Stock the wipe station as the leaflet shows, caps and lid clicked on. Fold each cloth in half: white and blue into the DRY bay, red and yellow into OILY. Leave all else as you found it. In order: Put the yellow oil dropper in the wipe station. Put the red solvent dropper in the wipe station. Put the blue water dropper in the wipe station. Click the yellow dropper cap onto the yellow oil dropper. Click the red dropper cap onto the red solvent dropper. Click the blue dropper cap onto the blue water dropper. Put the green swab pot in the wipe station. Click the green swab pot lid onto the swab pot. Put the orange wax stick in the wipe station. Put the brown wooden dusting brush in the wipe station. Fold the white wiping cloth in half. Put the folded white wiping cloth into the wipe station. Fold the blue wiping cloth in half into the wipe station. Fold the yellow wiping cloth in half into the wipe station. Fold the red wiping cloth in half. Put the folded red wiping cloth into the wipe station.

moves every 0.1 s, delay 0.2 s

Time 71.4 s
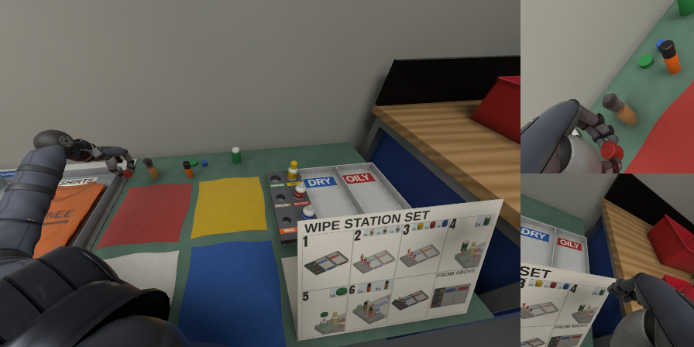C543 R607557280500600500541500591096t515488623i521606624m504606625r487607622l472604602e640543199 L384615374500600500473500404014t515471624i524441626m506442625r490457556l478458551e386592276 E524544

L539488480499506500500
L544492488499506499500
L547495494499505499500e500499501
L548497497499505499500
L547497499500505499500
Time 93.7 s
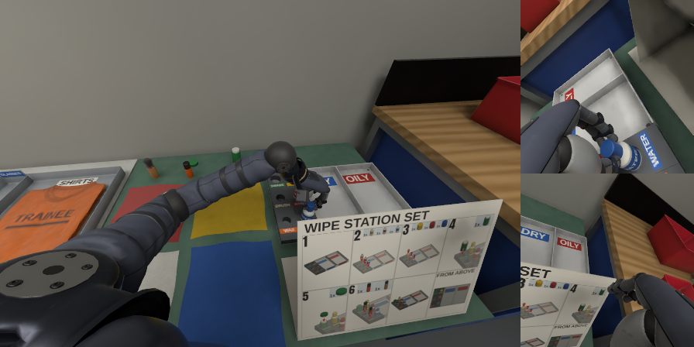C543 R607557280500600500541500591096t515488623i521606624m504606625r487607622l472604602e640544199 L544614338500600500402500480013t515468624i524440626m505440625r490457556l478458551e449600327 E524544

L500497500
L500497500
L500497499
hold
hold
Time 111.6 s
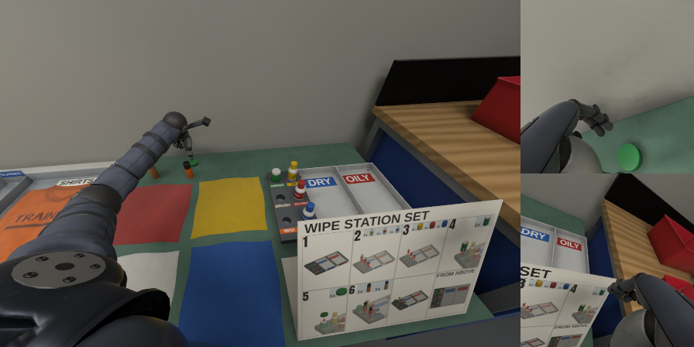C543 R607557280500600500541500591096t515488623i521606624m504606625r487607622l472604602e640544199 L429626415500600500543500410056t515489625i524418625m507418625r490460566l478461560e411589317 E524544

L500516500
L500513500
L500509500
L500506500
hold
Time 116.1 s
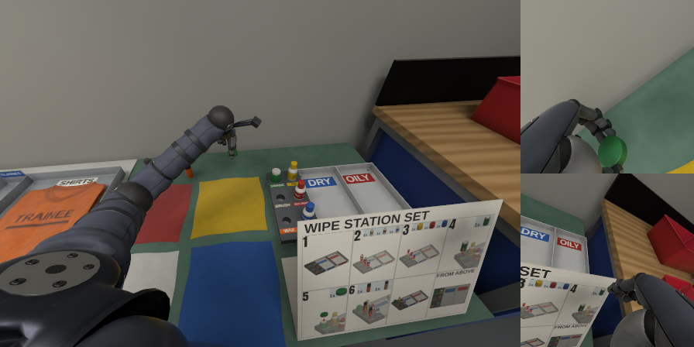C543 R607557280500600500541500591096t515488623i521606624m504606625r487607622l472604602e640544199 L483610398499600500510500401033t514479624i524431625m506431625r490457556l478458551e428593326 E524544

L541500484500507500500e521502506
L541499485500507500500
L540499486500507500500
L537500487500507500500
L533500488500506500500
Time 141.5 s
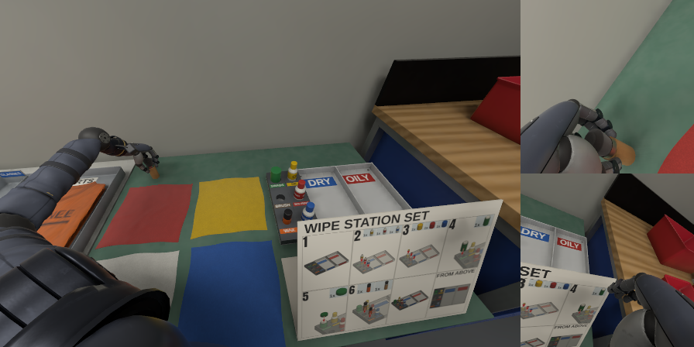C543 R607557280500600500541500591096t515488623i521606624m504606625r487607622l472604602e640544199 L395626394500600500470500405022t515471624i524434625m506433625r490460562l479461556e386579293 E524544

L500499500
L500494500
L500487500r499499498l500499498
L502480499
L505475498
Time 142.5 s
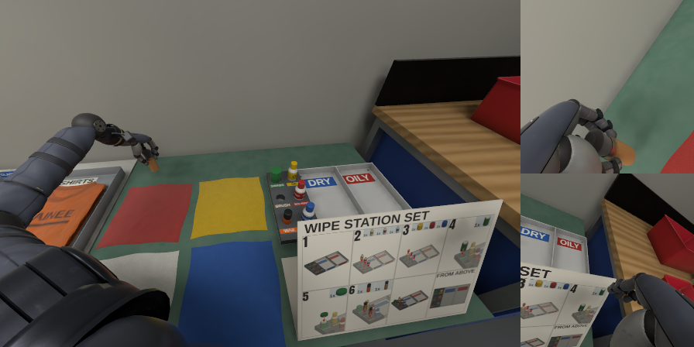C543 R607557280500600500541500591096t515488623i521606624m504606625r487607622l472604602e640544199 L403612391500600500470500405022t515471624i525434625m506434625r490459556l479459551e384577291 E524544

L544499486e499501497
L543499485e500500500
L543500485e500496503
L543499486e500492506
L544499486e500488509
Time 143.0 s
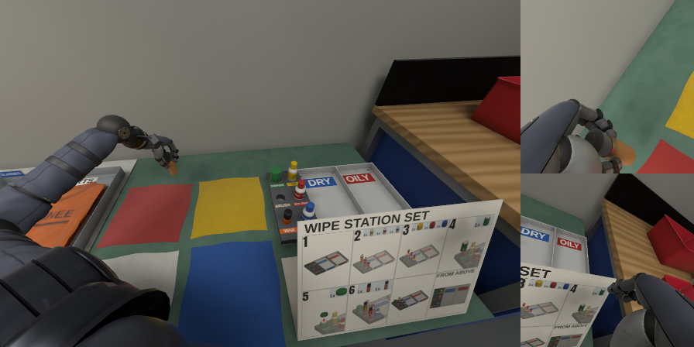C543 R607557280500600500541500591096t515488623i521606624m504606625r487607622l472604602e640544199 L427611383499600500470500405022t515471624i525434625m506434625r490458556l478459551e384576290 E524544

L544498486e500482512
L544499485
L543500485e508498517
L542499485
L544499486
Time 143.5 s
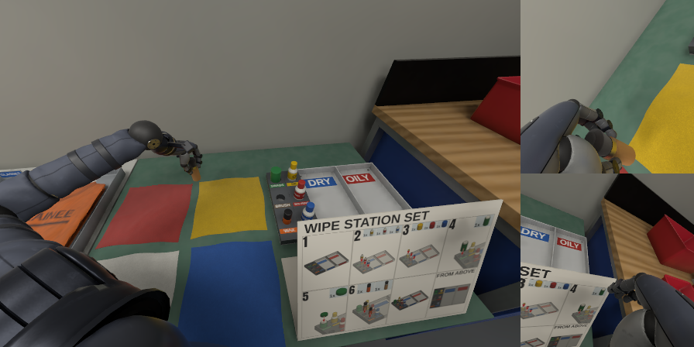C543 R607557280500600500541500591096t515488623i521606624m504606625r487607622l472604602e640544199 L451611375499600500470499405022t515471624i525434625m506434625r490458556l478459551e385570298 E524544

L544499486
L544499485
L544499485
L544499486
L544500487
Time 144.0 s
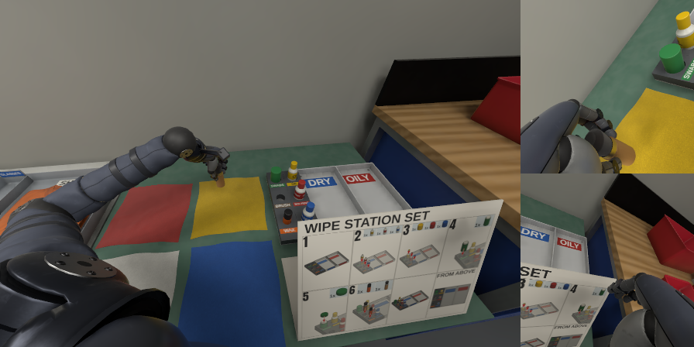C543 R607557280500600500541500591096t515488623i521606624m504606625r487607622l472604602e640544199 L475611367500600500470500405022t515471624i525434625m506434625r490458556l478459551e401588309 E524544

L545500488
L545500490
L544499493
L543499496
L541500498
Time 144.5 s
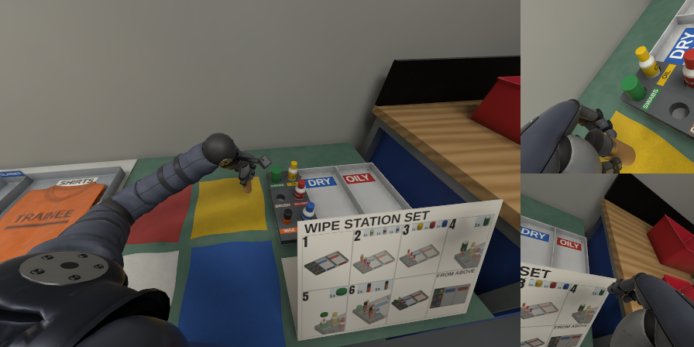C543 R607557280500600500541500591096t515488623i521606624m504606625r487607622l472604602e640544199 L499611360500600500470500405022t515471624i525434625m506434625r490458556l478459551e424598320 E524544

L537500499
L532501500
L527503500i497510497r500499500l500499500
L519508500
L511513500
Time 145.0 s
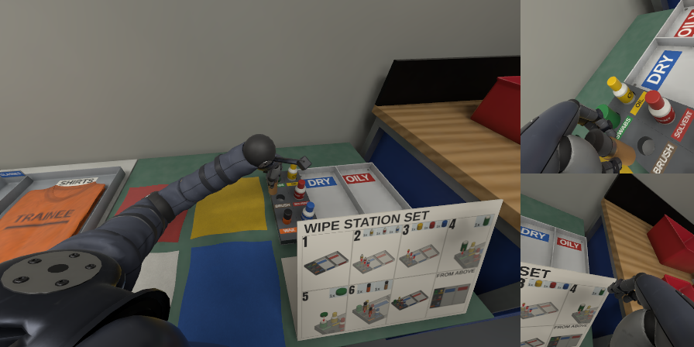C543 R607557280500600500541500591096t515488623i521606624m504606625r487607622l472604602e640544199 L520611360500600499470499405022t515471624i525434625m506434625r490458556l478459551e443601325 E524544

L505513500
L501510500
L500505500
hold
hold
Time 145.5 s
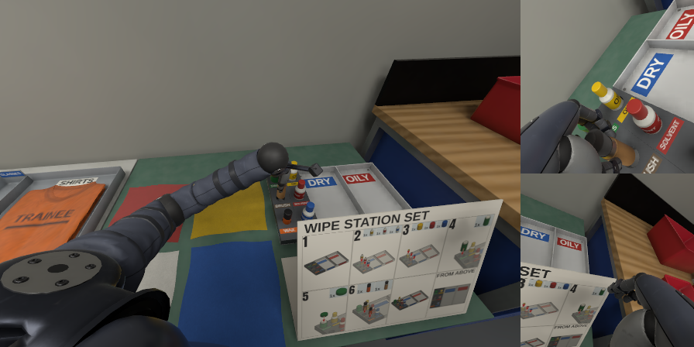C543 R607557280500600500541500591096t515488623i521606624m504606625r487607622l472604602e640544199 L524617360500600499470499405023t515471624i523434625m506434625r490457556l478458551e445603324 E524544

hold
L500501499
L500502499
L500504500
L500505500
L500506500
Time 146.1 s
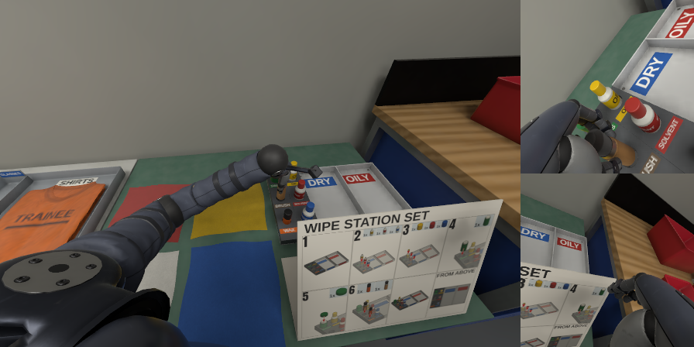C543 R607557280500600500541500591096t515488623i521606624m504606625r487607622l472604602e640544199 L525617360500600500470500405023t515471624i523434625m506434625r490457556l478458551e445604323 E524544

L500506500
L500505500
L500505500
L500506500
L500506500
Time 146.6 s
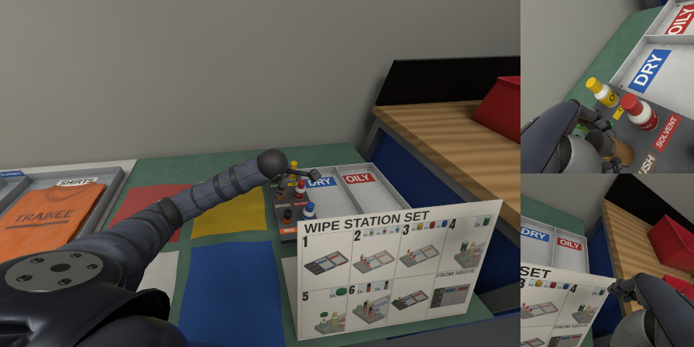C543 R607557280500600500541500591096t515488623i521606624m504606625r487607622l472604602e640544199 L525620360500600500470500405023t515471624i523434625m506434625r490457556l478458551e444605322 E524544

L500505499
L500505499
L500505500
L499505500
L499503500
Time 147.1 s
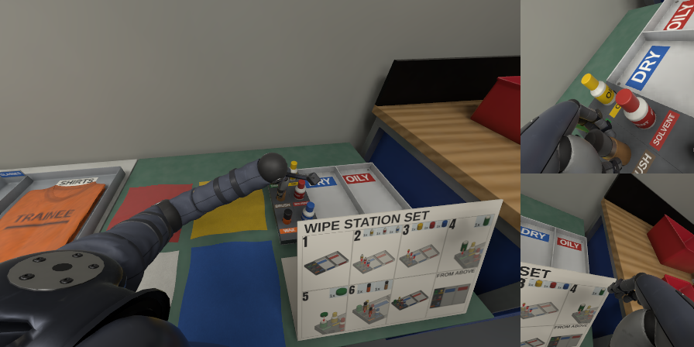C543 R607557280500600500541500591096t515488623i521606624m504606625r487607622l472604602e640544199 L525624360500600499470499405023t515471624i523434625m506434625r490457556l478458551e444606321 E524544

L500501500
hold
hold
Lt500492498i499505499m500504499
Lt500499500i500500501m500500501
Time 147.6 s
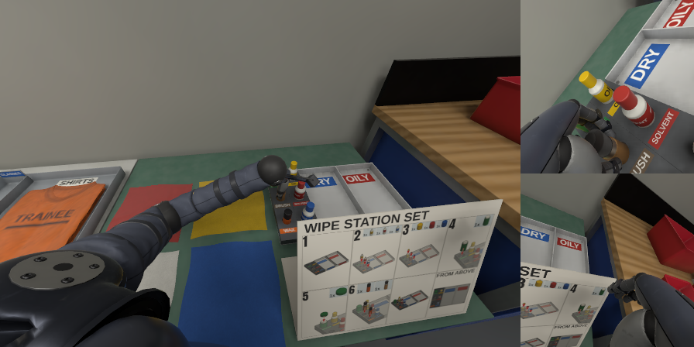C543 R607557280500600500541500591096t515488623i521606624m504606625r487607622l472604602e640544199 L525625360500600500470500405023t515472624i523434625m506434625r490457556l478458551e443606321 E524544

Lt500501500i500498500m500498500
Lt500502500i500497500m500497500
Lt500503499i500496499m500496499
Lt500509500i500492500m500492500r500501502l500501501
Lt500512500i500491500m500490500r500500504l501503503
Lr500501504l500501504
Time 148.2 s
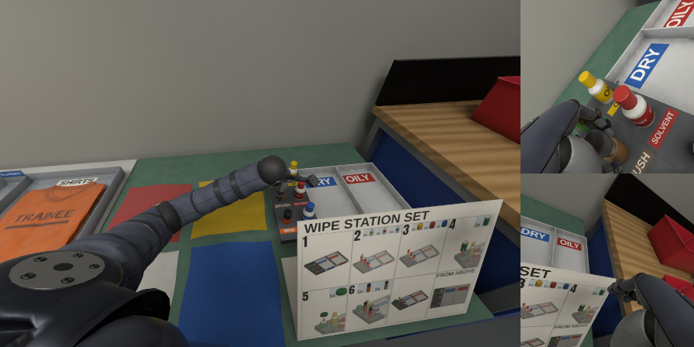C543 R607557280500600500541500591096t515488623i521606624m504606625r487607622l472604602e640544199 L525625360500600500470499405033t515476624i523428625m506429625r490457556l478458551e443606321 E524544

Lt500505500r500503504l501502504
Lr500503504l500501506
Lr500502504
Lr500500502
Li501499500r500500502
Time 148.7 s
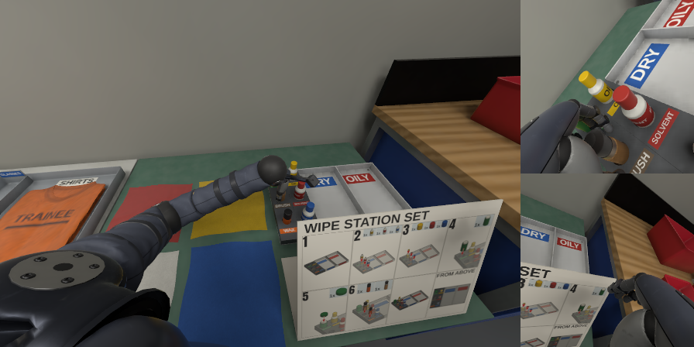C543 R607557280500600500541500591096t515488623i521606624m504606625r487607622l472604602e640544199 L525625360500600500470500405049t515486624i523422625m506421625r490461563l478461558e443606321 E524544

hold
Lr500500502
Lr500499501l501500500
hold
R500498500 L500498500e498496502
R500493500e500493500 L500493500e498491502
R500486500e500486500 L500486500e499485500
R499480500e500480500 L500480500e499480500
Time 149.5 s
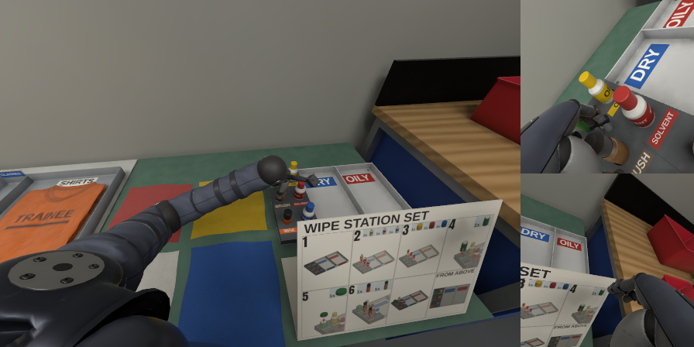C543 R607557280500600500541500591096t515488623i521606624m504606625r487607622l472604602e640543199 L525625360500600500470500405050t515486624i524421625m506421625r490460566l479461559e443605321 E524544

R499476499e500478501 L500475500e500478501
R500475499e500478502 L499475500e501478501
R500476500e500478502 L500476500e500479500
R500478501e500478500 L500479500e500479500
R500480500e500479500 L500480500e499480500
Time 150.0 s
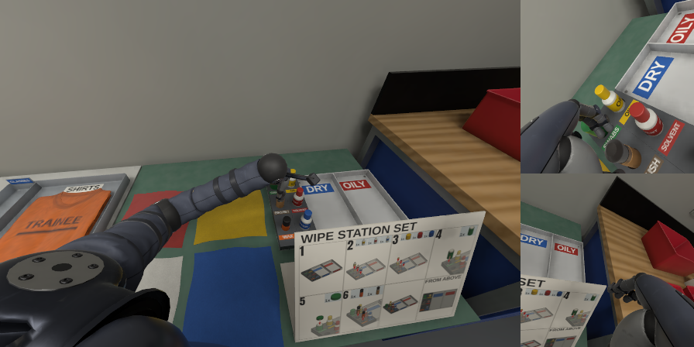C543 R607555280500600500541500591096t515488623i521606624m504606625r487607622l472604602e640543200 L525623360500600500470500405050t515486624i524421625m506421625r490460566l479461559e443605322 E524544

R500479500e500480500 L500480500e499480500
R500480500e500480500 L500480499e499480500
R500481500e500480500 L500481499e499480499
R500479500e500479500 L499479500e500479500
R500479500e500479500 L500479500e500480500
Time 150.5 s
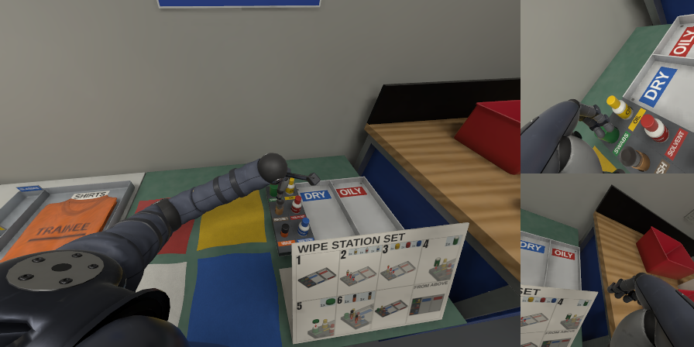C543 R607556280500600500541500591096t515488623i521606624m504606625r487607622l472604602e640543200 L525623360500600500470500405050t515486624i524421625m506421625r490460566l479461559e443605322 E524544

R499484500e500481498 L500483500e499481499
R500491500e500487497 L500491500e498486498
hold
hold
hold
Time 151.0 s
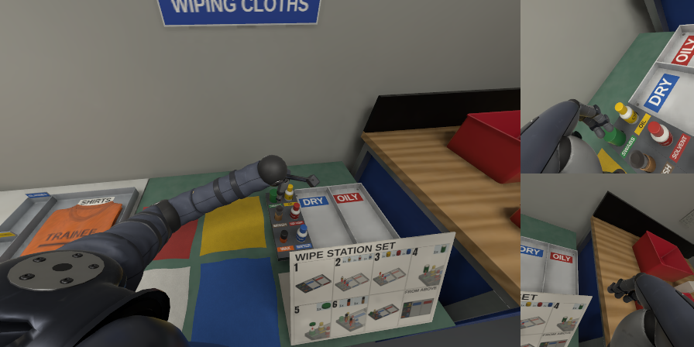C543 R607557280500600500541500591096t515488623i521606624m504606625r487607622l472604602e640544199 L525625360500600499470499405050t515486624i524421625m506421625r490460566l479461559e443606321 E524544

hold
hold
B500500502
B500500507
B500500516
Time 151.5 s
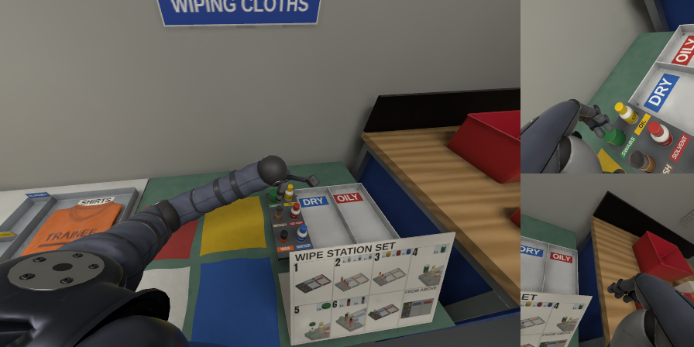C543 R607557280500600500541500591096t515488623i521606624m504606625r487607622l472604602e640544199 L525625360500600500470500405050t515486624i524421625m506421625r490460566l479461559e443606322 E524544

B500500526
R498500501 L498500501 B500500535
B500500543
B500500551
B500500558
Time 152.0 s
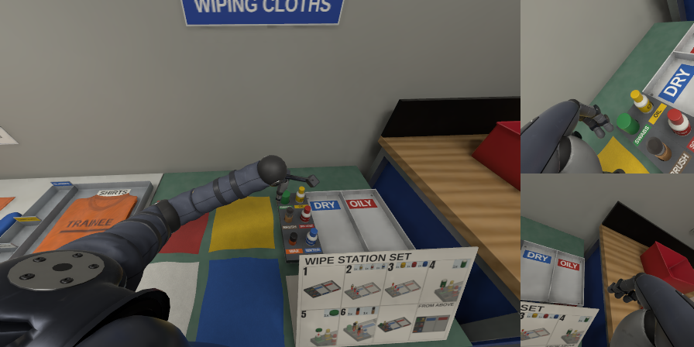C543 R607557280500600500541500591096t515488623i521606624m504606625r487607622l472604602e640544199 L524625360500600500470500405050t515486624i524421625m506421625r490460566l479461559e443605321 E524544

R499499501 L499500500 B500500563
R499499501 B500500568
B500500573
B499500576
L499499500 B499500578
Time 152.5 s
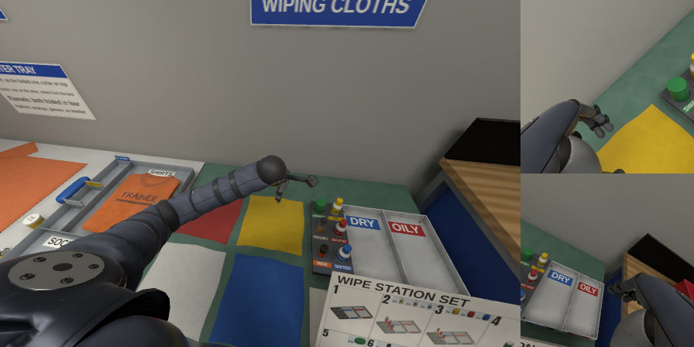C543 R607557281500600500541500591096t515488623i521606624m504606625r487607622l472604602e640544199 L524625360500600500470499405050t515486624i524421625m506421625r490460566l479461559e442605321 E524544

L499499499 B500500580
B500500581
B500500580
B500500578
B499500575
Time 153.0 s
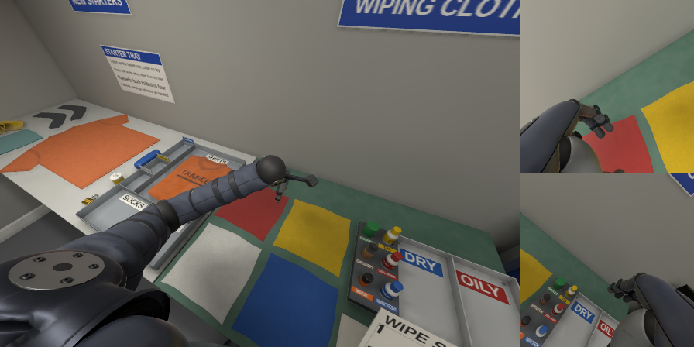C543 R607557280500600500541500591096t515488623i521606624m504606625r487607622l472604602e640544199 L524625360500600499470499405050t515486624i524421625m506421625r490460566l479461559e442605321 E524544

B499500571
B500500567
B500500561
B500500554
L501500500 B500500546
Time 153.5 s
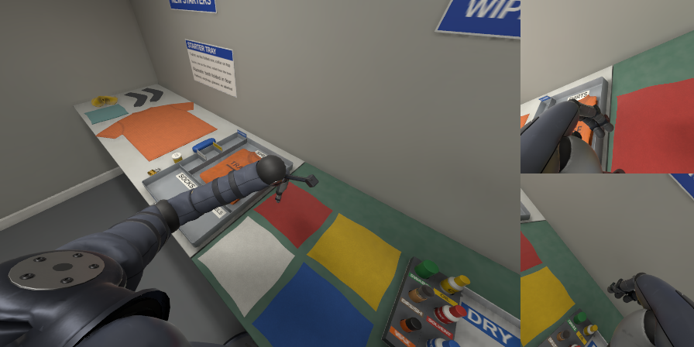C543 R607557281500600500541500591096t515488623i521606624m504606625r487607622l472604602e640544199 L524625360500600499470500405050t515486624i524421625m506421625r490460566l479461559e442605321 E524544

B500500538
L501499499 B499500530
R501500498 B499500522
B500500513
L501500499
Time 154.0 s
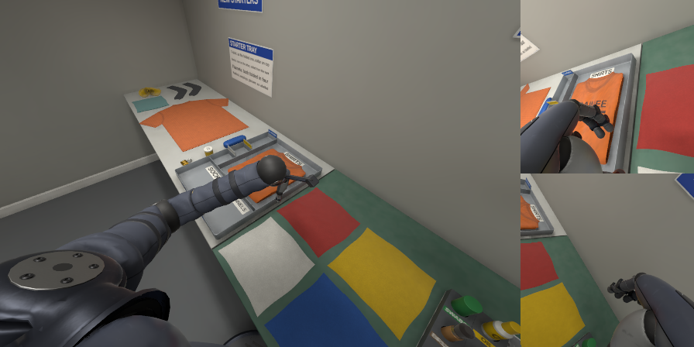C543 R607557280500600500541500591096t515488623i521606624m504606625r487607622l472604602e640544199 L524625360500600499470499405050t515486624i524421625m506421625r490460566l479461559e443605321 E524544

L502500500
L501500500
hold
hold
hold
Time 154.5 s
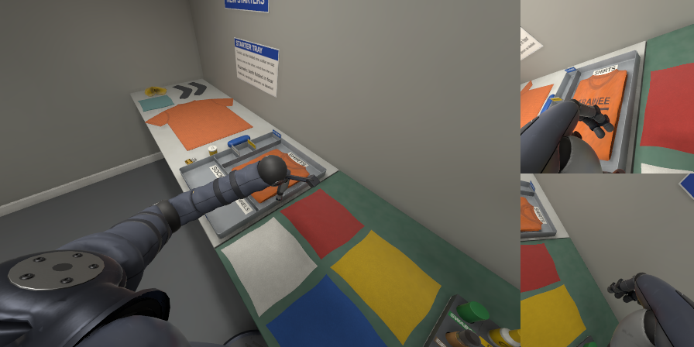C543 R607557280500600500541500591096t515488623i521606624m504606625r487607622l472604602e640544199 L525625360500600500470500405050t515486624i524421625m506421625r490460566l479461559e443606321 E524544

hold
hold
L500500499500501500500
L500501498500504502500
L499502495499508504500
L498504491498513505500
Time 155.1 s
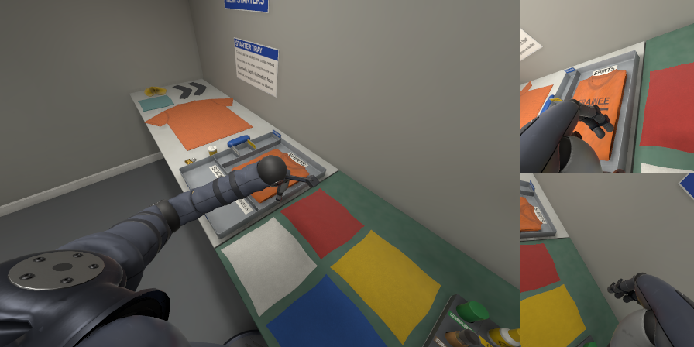C543 R607557280500600500541500591096t515488623i521606624m504606625r487607622l472604602e640544199 L525625359499600500468499405050t515486624i524421625m506421625r490460566l479461559e443605322 E524544

L497506488498518507500e490492504
L495507485498522509500e489489505
L492508483497526510500e487489505
L490510480496530511500e485488505
L488511478496533511500e484486505
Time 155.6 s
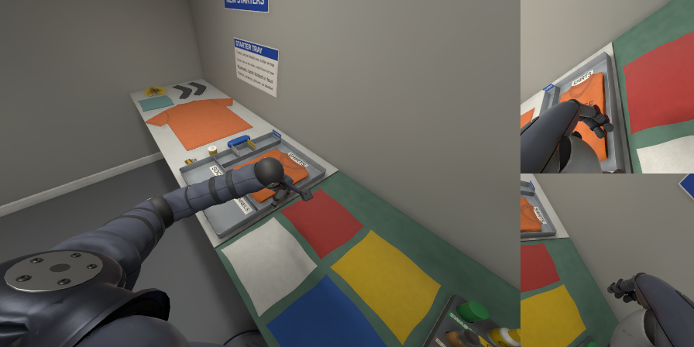C543 R607557280500600500541500591096t515488623i521606624m504606625r487607622l472604602e640544199 L522629352483599499437488423050t515486624i524421625m506421625r490460566l479461559e437601324 E524544

L486510476495535510500e482484505
L482510474494536509500e481483504
L480509473493537508500e480482503
L478509472492538506500e480481502
L478507472491537503500e479481500
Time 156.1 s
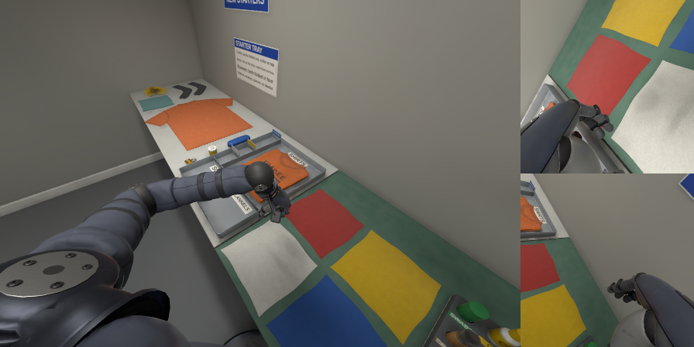C543 R607557280500600500541500591096t515488623i521606624m504606625r487607622l472604602e640544199 L512634339466594508407468481050t515486624i524421625m506421625r490460566l479461559e428592326 E524544

L478505472490535501500e479482499
L478504473490533499500e480483498
L480502474490530496500e480483497
L482500474490527494500e481483496
L484499476490523493500e483484496
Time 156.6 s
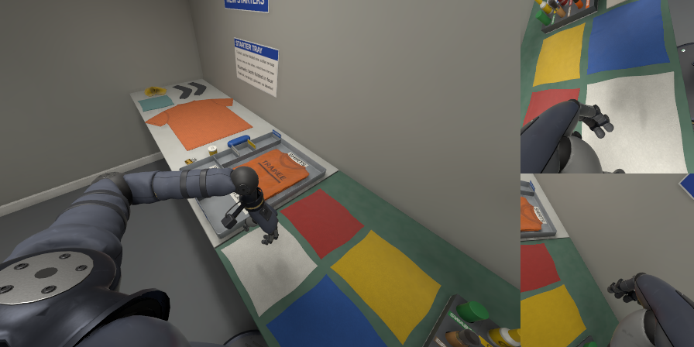C543 R607557280500600500541500591096t515488623i521606624m504606625r487607622l472604602e640544199 L502637325472595513414469541050t515486624i524421625m506421625r490460566l479461559e419584326 E524544

L486498478491520492500e484487495
L489496482492516491500e486488495
L491496484493513491500e488489495
L493496487495510492500e490491495
L495497490496508494500e493493497
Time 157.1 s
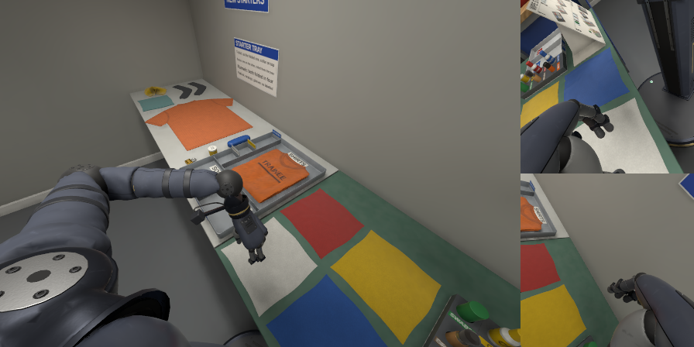C543 R607557280500600500541500591096t515488623i521606624m504606625r487607622l472604602e640544199 L495636312493600504436492576050t515486624i524421625m506421625r490460566l479461559e408575323 E524544

L497497493497505496500e496495498
L498498496498503498500
L499500498499501499500
hold
hold
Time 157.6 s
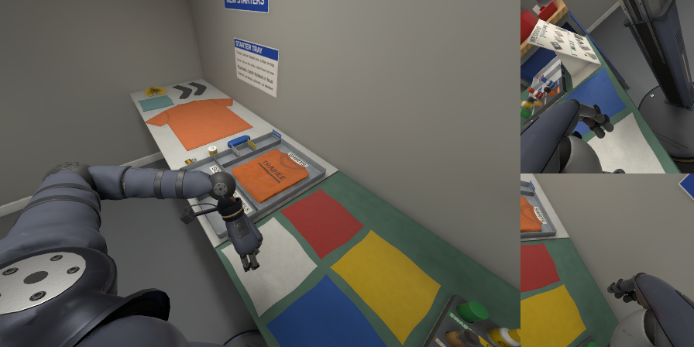C543 R607557280500600500541500591096t515488623i521606624m504606625r487607622l472604602e640544199 L493635308500600500443500582050t515486624i524421625m506421625r490460566l479461559e406573321 E524544

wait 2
Ri501500500m501500500r500484501l500495502
Ri502500500r500456492l502471507
Rm502500500r502437465l506442492
Ri502500500r503451448l507440464
Rr503476456l505465455
Rr501496478l501492466
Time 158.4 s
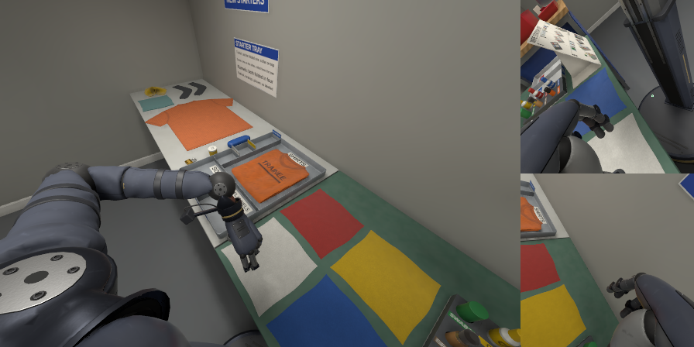C543 R607557280500600500541500591096t515488623i523605624m505606625r488551603l475560605e640544199 L493635308500600500443500582050t515486624i524421625m506421625r490460566l479461559e406573321 E524544

Rl500501488
Rr500501496l501500494
R499500501500500501500
R495502502500500503500r500500498l500500498
R489504505500500507500r500500499l500500499
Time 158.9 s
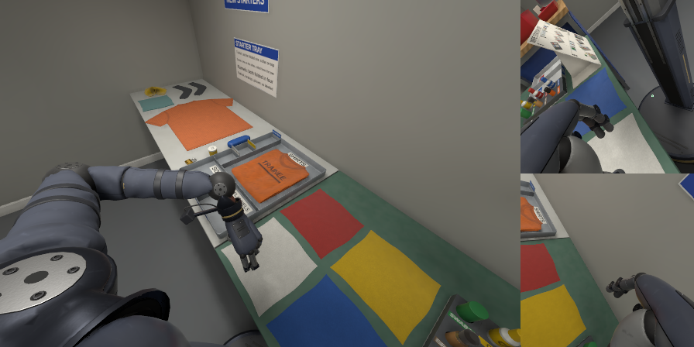C543 R607557280500600500541500591096t515488623i524605624m506606625r490540568l479539561e640544199 L493635308500600500443500582050t515486624i524421625m506421625r490460566l479461559e406573321 E524544

R483506508500501512500
R477508510499501516500
R470508511498502520500
R464508513497504525500
R460507513495505530500e501499510
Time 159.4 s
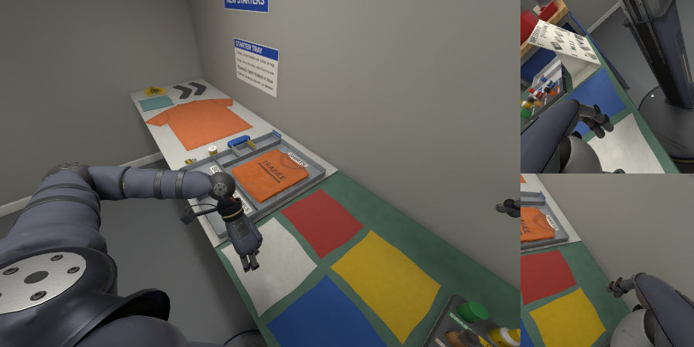C543 R597560284479598499541510591096t515488623i524605624m506606625r490540566l479539560e641544203 L493635308500600500443500582050t515486624i524421625m506421625r490460566l479461559e406573321 E524544

R456504513493507534500e500498512
R453499514489511538500e501501516 L500499500
R452496515485514541500e501502518
R453492517481516543500e501504519
R457488520475519545500e501505520
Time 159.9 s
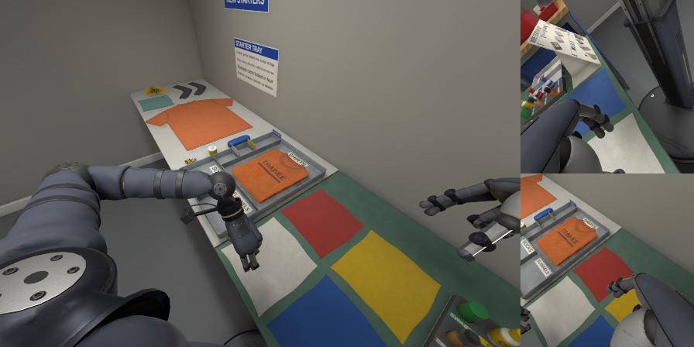C543 R571561291425566494536548580096t515488623i524605624m506606625r490540566l479539560e642544212 L493634308500600500443500582050t515486624i524421625m506421625r490460566l479461559e406573321 E524544

R463486524470521547500e500505520
R470486530465523548500e499508522
R478489536459525548500e499509522
R487496543454526547500e498510523
R495505548450527546500e496512525
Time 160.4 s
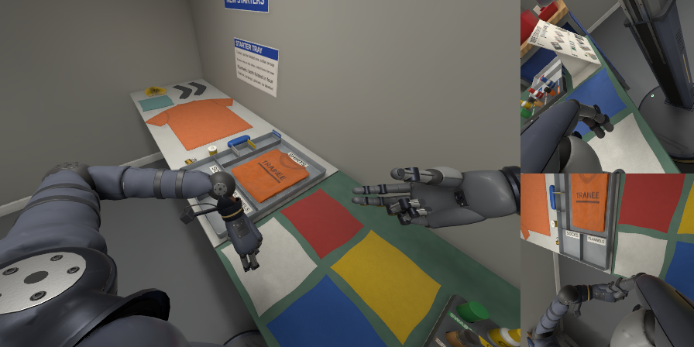C543 R549551306403486518492595529096t515488623i524605624m506606625r490540566l479539560e641547224 L493635308500600500443500582050t515486624i524421625m506421625r490460566l479461559e406573321 E524544

R500516550447527546500e495512525 Le500500500
R502527551445527546500e494511527
R502537549444527543500
R498543543446525540500
R493546535449524535500
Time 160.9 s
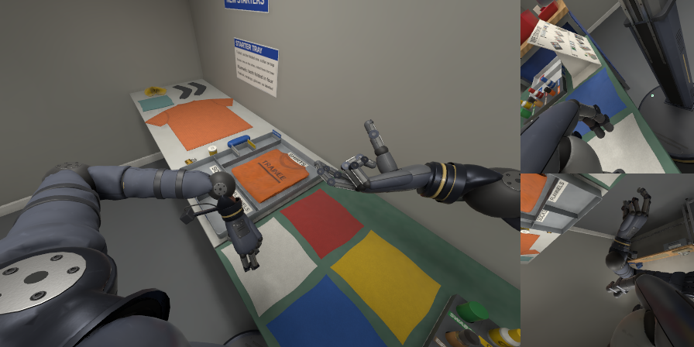C543 R549559335456474586417549472096t515488623i524605624m506606625r490540566l479539560e638553240 L493635308500600500443500582050t515486624i524421625m506421625r490460566l479461559e406573321 E524544

R488547528452522531500
R485547520455522527500
R484549511457521522500e482502531
R484549504459521518500e482500529
R484548497461521515500e480499528
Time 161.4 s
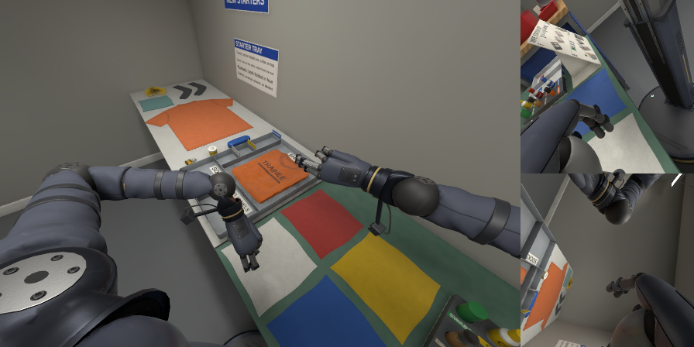C543 R545587352492547588403474505096t515488623i524605624m506606625r490540566l479539560e629555258 L493635308500600500443500582050t515486624i524421625m506421625r490460566l479461559e406573321 E524544

R485544492465520512500e483498523
R486540487468518510500e482500521
R488536484471517507500e484500518
R489529484475516504500e484497517
R491525484478514503500e486499514
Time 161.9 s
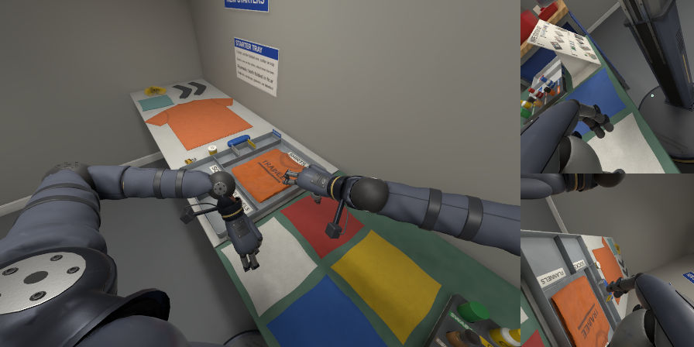C543 R537614346499592539423474559096t515488623i524605624m506606625r490540566l479539560e619555270 L493635308500600500443500582050t515486624i524421625m506421625r490460566l479461559e406573321 E524544

R492519486482512502500e487499512
R494516487486509501500
R496511489490507500500
R498507493493504500500
R498503497497502500500
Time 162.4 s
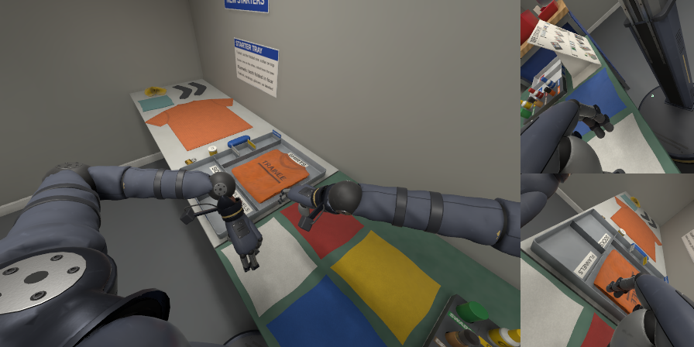C543 R533626337500600505440496580096t515488623i524605624m506606625r490540566l479539560e614555276 L493635308500600500443500582050t515486624i524421625m506421625r490460566l479461559e406573321 E524544

hold
hold
hold
R501504500t500507501i500490501m500492500 L501504500
R501508500t500512501i500485501m500488500 L501508500
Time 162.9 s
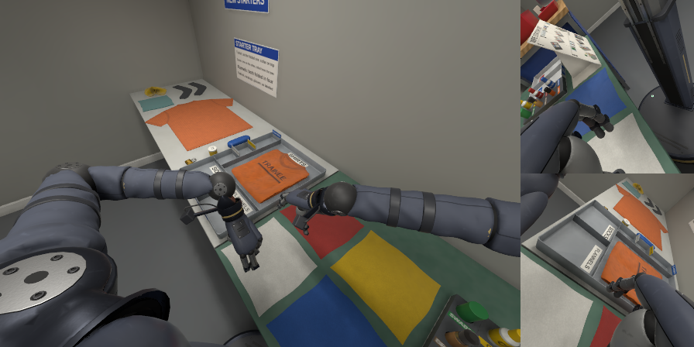C543 R532628336500600500443500582096t515488623i524605624m506606625r490540566l479539560e613556277 L493635308500600500443500582050t515486624i524421625m506421625r490460566l479461559e406573321 E524544

R501513500t500512501i500486501m500488500 L500510500
R500516500t500513500i500489500m500488500 L500512500
R500518500t500513500i500489500m500488500e497507502 L500515499
R501520499t500513500i500490500m500488500e496510502 L501517499
R501522500t500504500i500499500m500499500 L501518500
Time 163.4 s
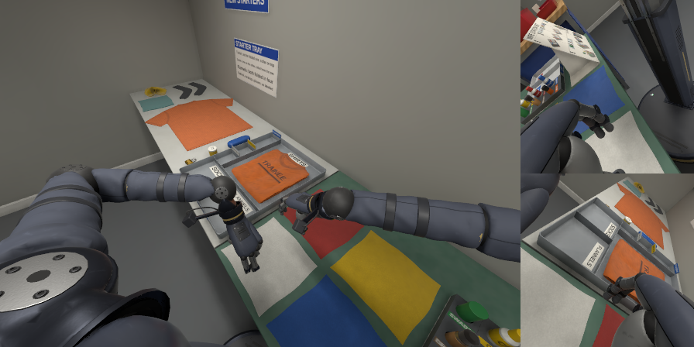C543 R532634336500600500443500582071t515503624i524588626m506591625r490540566l479539560e612560277 L494640308500600500443500582050t515486624i524421625m506421625r490460566l479461559e407576321 E524544

R501525500t501513499i499495499m500494499r500500498l500500498 L501520500
R501526500t500501500i500499500m500499500r499500500l500500499 L501521500
R501525500t500510499i500493499m500493499r500500498l500500499 L501521500
R501524500t499497500i501500500m500498500r500500501l500500501 L500520500
R501524500 L500519500
